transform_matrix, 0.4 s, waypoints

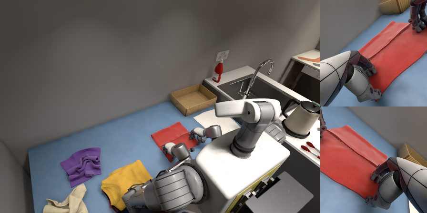R 458 -262 18, 3 1 -100, 100 6 3, 43, tips 14 21 134, 25 80 135, 7 80 135, -12 81 132. L 442 -45 18, 3 -1 -100, -99 10 -3, 42, tips 14 -22 134, 25 -80 135, 6 -80 135, -12 -81 131. Base. Camera -120 446 1081, 63 -42 -66, -52 -85 5
right matrix: -0.060 0.998 0.030 0.458 0.998 0.060 0.006 -0.262 0.004 0.030 -1.000 0.018; gripper: 0.043; thumb: 0.014 0.021 0.134; index: 0.025 0.080 0.135; middle: 0.007 0.080 0.135; ring: -0.012 0.081 0.132
left matrix: -0.100 -0.995 0.028 0.442 -0.995 0.100 -0.006 -0.045 0.003 -0.029 -1.000 0.018; gripper: 0.042; thumb: 0.014 -0.022 0.134; index: 0.025 -0.080 0.135; middle: 0.006 -0.080 0.135; ring: -0.012 -0.081 0.131
base: 0.000 0.000 0.000

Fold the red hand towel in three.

right matrix: -0.060 0.998 0.028 0.461 0.998 0.060 0.006 -0.262 0.004 0.028 -1.000 0.013; gripper: 0.007; thumb: 0.016 0.049 0.127; index: 0.024 0.066 0.132; middle: 0.007 0.071 0.133; ring: -0.012 0.074 0.132
left matrix: -0.100 -0.995 0.028 0.445 -0.995 0.099 -0.006 -0.045 0.003 -0.029 -1.000 0.016; gripper: 0.008; thumb: 0.016 -0.049 0.127; index: 0.024 -0.066 0.132; middle: 0.006 -0.072 0.133; ring: -0.012 -0.075 0.131
